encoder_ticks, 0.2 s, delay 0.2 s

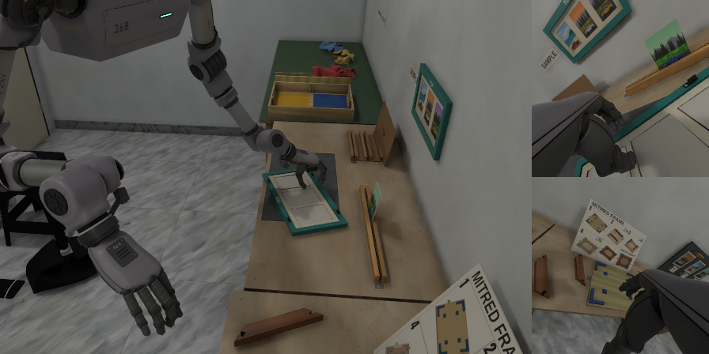R joints -32 14 132 6 -63 11, 312 -309 272, 0 0 -100, 100 0 0, 96, tips 15 -12 123, 26 105 124, 5 106 125, -16 106 122, -40 102 103. L joints -25 25 54 -88 -20 145, 232 525 33, 15 14 -98, -68 -71 -21, 44, tips 17 -17 124, 23 -77 125, 5 -76 125, -11 -40 66, -27 -38 60. Torso joints 719. Base. Camera 756 -658 849, -44 73 -53, 86 52 0
1689,2210,3549,2115,1333,2169,96,15,-12,123,26,105,124,5,106,125,-16,106,122,-40,102,103,1766,2328,2660,1050,1825,3702,44,17,-17,124,23,-77,125,5,-76,125,-11,-40,66,-27,-38,60,719,0,0,2048

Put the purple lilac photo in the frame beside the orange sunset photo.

1689,2211,3549,2115,1332,2169,96,15,-12,123,26,105,124,5,106,125,-16,106,122,-40,102,103,1730,2331,2727,1150,1807,3605,44,14,-17,125,23,-77,125,5,-77,125,-11,-40,66,-27,-37,59,718,0,0,2048
